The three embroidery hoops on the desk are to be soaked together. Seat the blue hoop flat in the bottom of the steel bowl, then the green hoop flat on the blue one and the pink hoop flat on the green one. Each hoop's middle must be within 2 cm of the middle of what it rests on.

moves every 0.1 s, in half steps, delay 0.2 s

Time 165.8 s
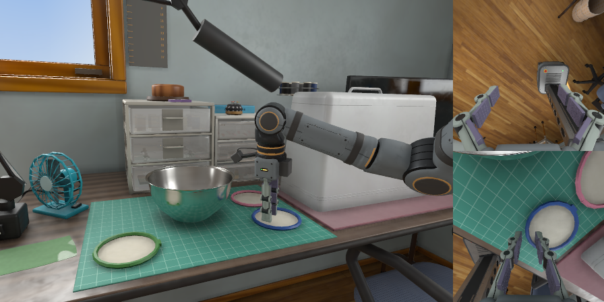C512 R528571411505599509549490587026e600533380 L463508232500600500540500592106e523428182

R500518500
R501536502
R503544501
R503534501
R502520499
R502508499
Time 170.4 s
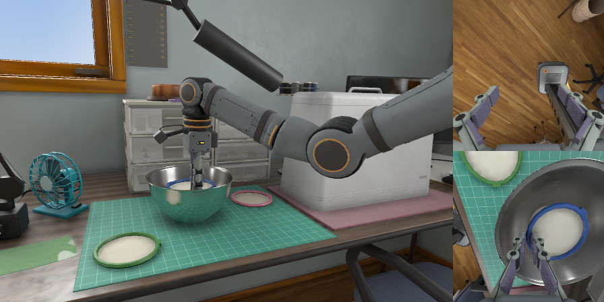C512 R483560415499600505468495595010e550522369 L463508232500600500540500592106e523428182

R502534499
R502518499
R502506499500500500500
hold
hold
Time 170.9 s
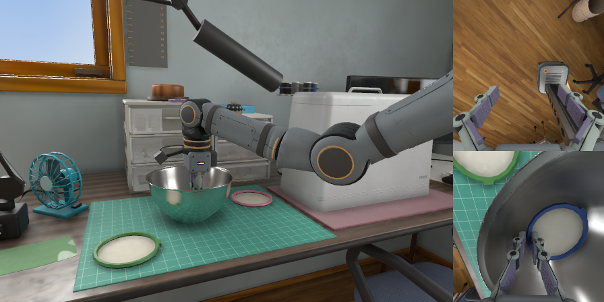C512 R482570415498600505468495595010e551525368 L463508232500600500540500592106e523428182

hold
R502498499500500500510
R502498499500500500506
hold
hold
R502482499
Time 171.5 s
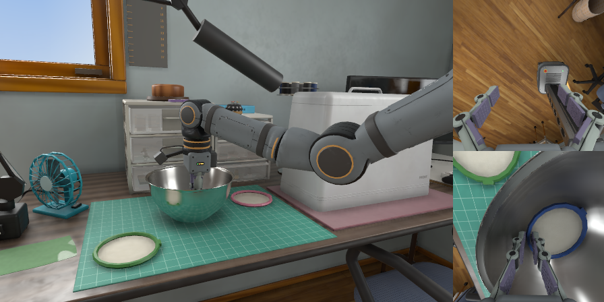C512 R482570415499600504468495595016e551525368 L463508232500600500540500592106e523428182

R499454498500498500500
R491420499501492502500
R481394497501484502500
R469380487501476502510
R458382468501470502500
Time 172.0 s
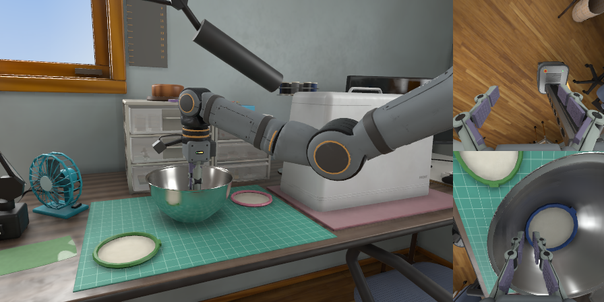C512 R481562415498600505465495594016e550523369 L463508232500600500540500592106e523428182

R449404441503466503500
R445440415503464503500
R448484396503464503500
R454526391503466501500
R465562397503468501500
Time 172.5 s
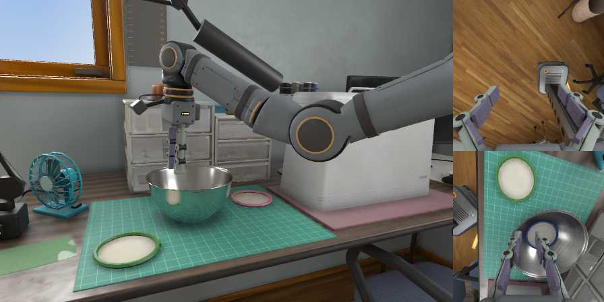C512 R471541404495600506444492582026e540515365 L463508232500600500540500592106e523428182

R476588408500470500500
R487604423500472500500
R494610433501474502500
R499600446501478502500
R502580458501482502500
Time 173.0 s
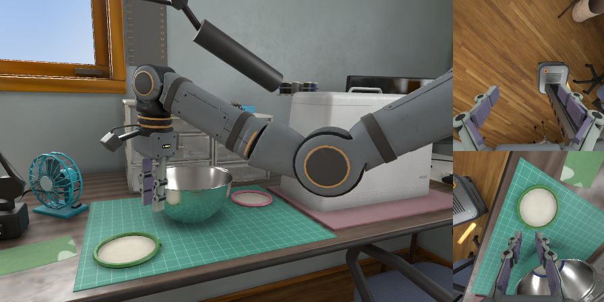C512 R464557383493600506426491567026e539524351 L463508232500600500540500592106e523428182

R502552473501488502500
R503526486
hold
R503500501500500500500
hold
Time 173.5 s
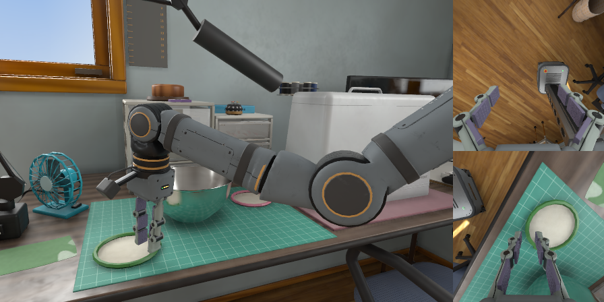C512 R463572375492599506419490558026e542532343 L463508232500600500540500592106e523428182

R503498501
R502506499
R500522496
R500534494
R500534496
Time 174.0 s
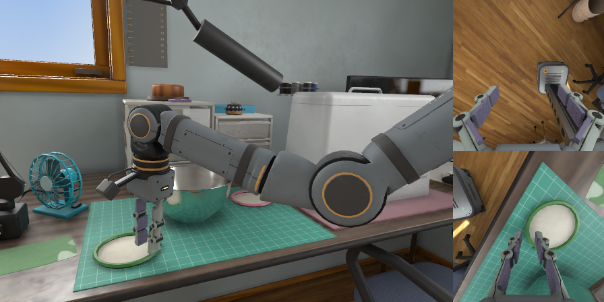C512 R463572375492600506419490558026e542532343 L463508232500600500540500592106e523428182

R502524499
R503512501
R503504501
hold
R503500501500500500474
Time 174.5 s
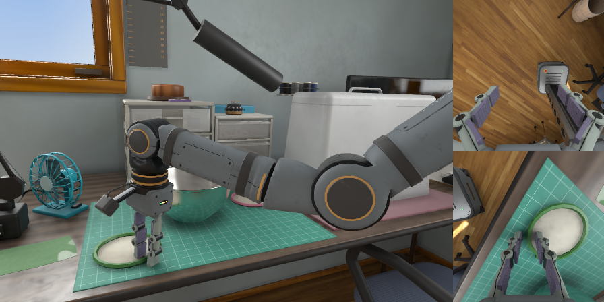C512 R463578375492600506419490558026e543533342 L463508232500600500540500592106e523428182

hold
hold
hold
R503502501
hold
hold
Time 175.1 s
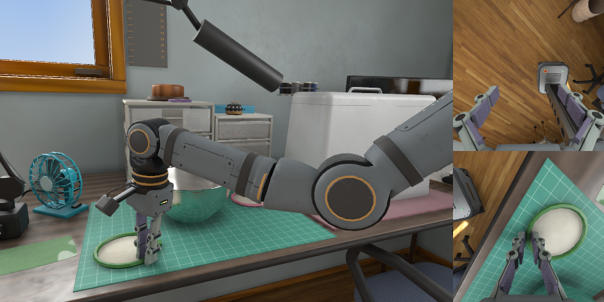C512 R463578375492599506419490558011e543533342 L463508232500600500540500592106e523428182

hold
hold
hold
R498474501
R493444499503502501500
R486404497503506503500
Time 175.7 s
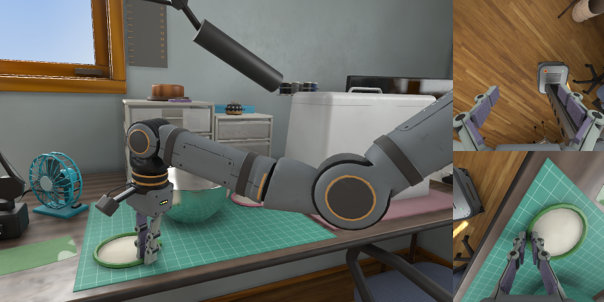C512 R463578375492599506419490558010e543533342 L463508232500600500540500592106e523428182

R484382498505510502500
R486370508505514502500
R491370521503516503500
R509390548502518504500
R527414575502522504500
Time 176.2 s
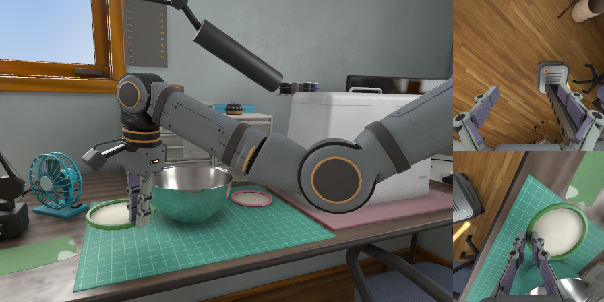C512 R459556375491599510423487563010e538527342 L463508232500600500540500592106e523428182

R548446597500522504500
R559468610499524503500
R567488613496524502500
R571500611496522502500
R578512604497522499500
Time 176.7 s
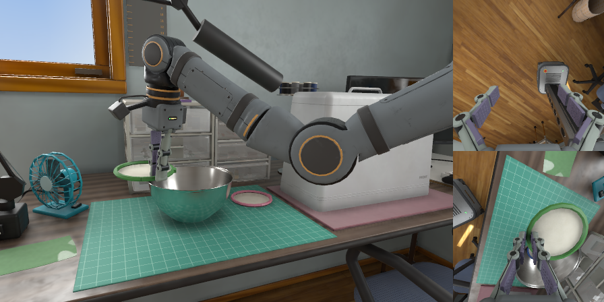C512 R467541394490599511435485575010e538521354 L463508232500600500540500592106e523428182

R580518592497520497500
R573522569498518494500
R557520548498514494500
R533514523
R516506508
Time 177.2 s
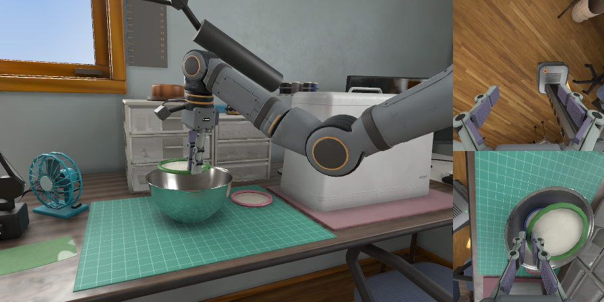C512 R483545414493599509448489584010e549522370 L463508232500600500540500592106e523428182

hold
hold
hold
R501522497
R499550498
R499576498
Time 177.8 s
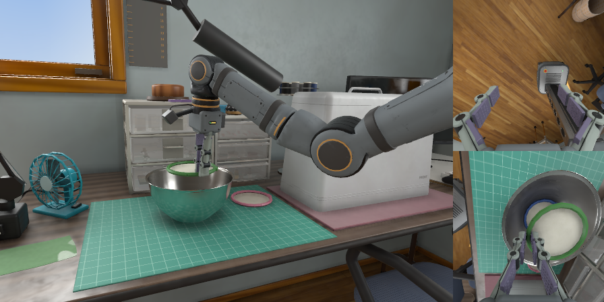C512 R486546416495599509449490586010e552523372 L463508232500600500540500592106e523428182

R500584500
R502578499
R502568499
R504550498
R501534497
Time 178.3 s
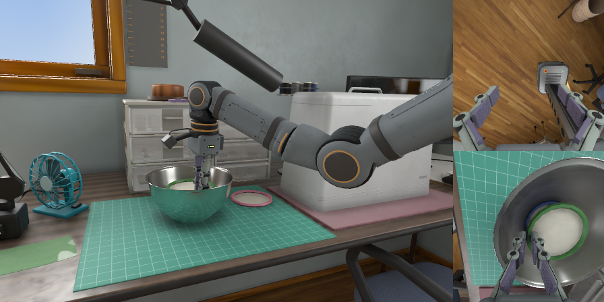C512 R485562416495600509449490586010e554527369 L463508232500600500540500592106e523428182

R501518497
R502506499
hold
hold
hold
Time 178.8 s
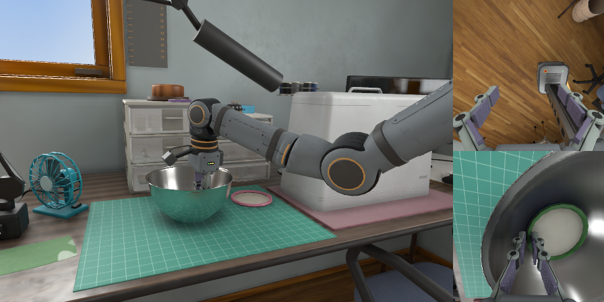C512 R485570416495599509449490586010e556529368 L463508232500600500540500592106e523428182

R502498499500500500510
R502498499500500500506
hold
hold
hold
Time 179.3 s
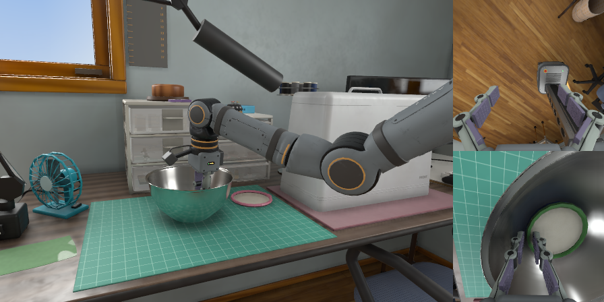C512 R486570416495599509449490586021e556529368 L463508232500600500540500592106e523428182

hold
R502494499
R505472502500502500500
R508446510500504500500
R522422527501512502500
R536410544499520503510
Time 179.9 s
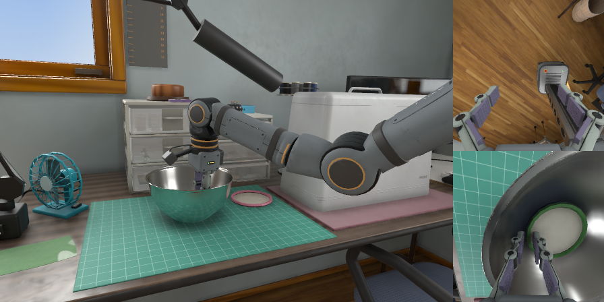C512 R486568416495599509450490586017e556529368 L463508232500600500540500592106e523428182

R553406558500526504500
R564414564502528504500
R579432564501532502500
R591452561500534500500
R598488558499534498500
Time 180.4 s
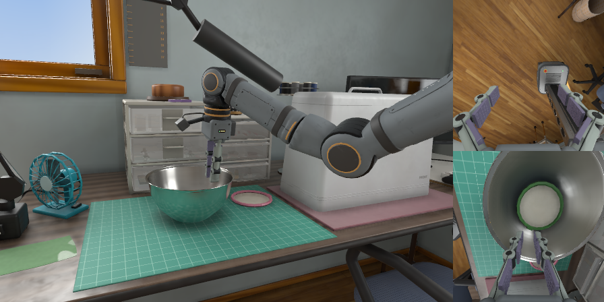C512 R494550426494599510463488592026e559523377 L463508232500600500540500592106e523428182

R598524552499534498500
R582562546499534498500
R563588541498534496500
R545602535498530496500
R532602530499526498500
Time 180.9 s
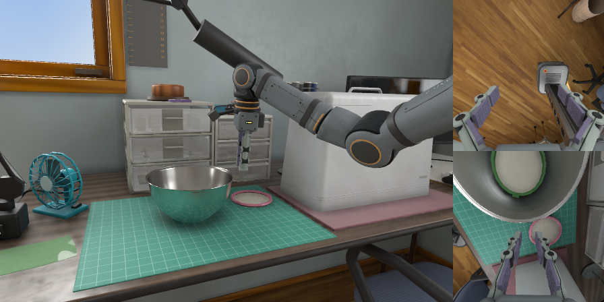C512 R514549439497599511488488599027e576522386 L463508232500600500540500592106e523428182

R523586523500522500500
R517564515500516500500
R509534507
hold
hold
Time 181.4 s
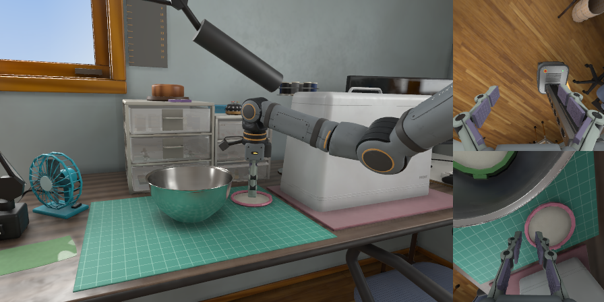C512 R521570445501600510508490599026e580524385 L463508233500600500540500592106e523428182

R501498497500500500500
hold
hold
R500514496
R498528494
R500536494
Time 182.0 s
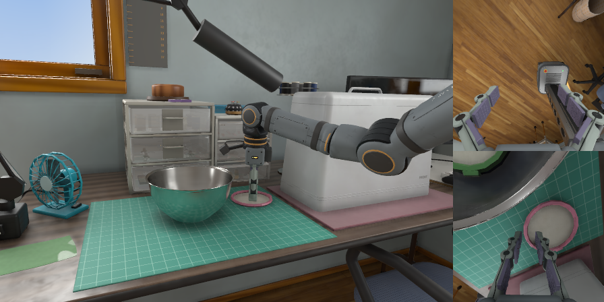C512 R521572446501600510509490599027e580525385 L463508232500600500540500592106e523428182

R498530496
R501518497
R501508497
hold
hold
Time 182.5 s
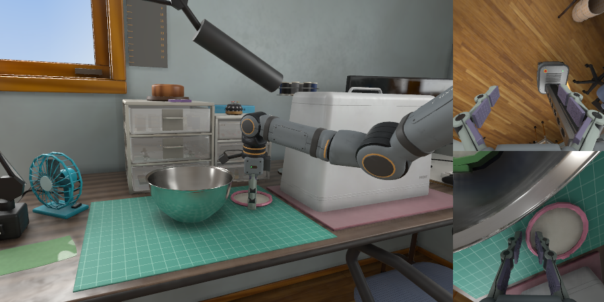C512 R521578445501600510509490599026e579527383 L463508232500600500540500592106e523428182

hold
R502502499500500500473
hold
hold
hold
R502502499
